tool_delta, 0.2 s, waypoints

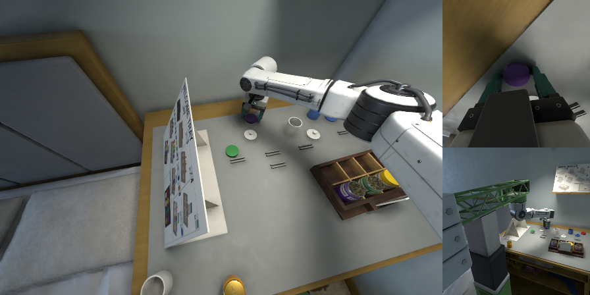R 143 517 493, 0 100 0, 93 0 -37, 68. Base. Head -12 58. Camera 542, 0 85 53, 100 0 0

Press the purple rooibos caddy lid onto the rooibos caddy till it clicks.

R501500502500500500471 B500500500
